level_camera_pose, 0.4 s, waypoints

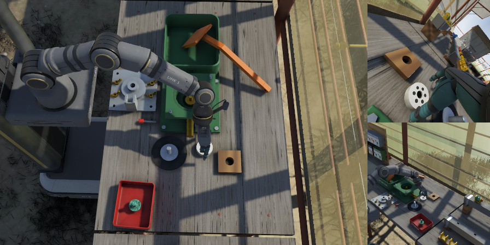R 70 1183 412, 0 100 0, -2 0 -100, 55, tips 12 -7 104, 13 86 105, 5 36 62. Base. Camera 1224, 0 92 39, 100 0 0
R518796353500600500498500400055t500500500i500500500m500500500 B500500500

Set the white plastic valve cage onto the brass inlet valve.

R518800353500600500497500400046t500507500i500494500
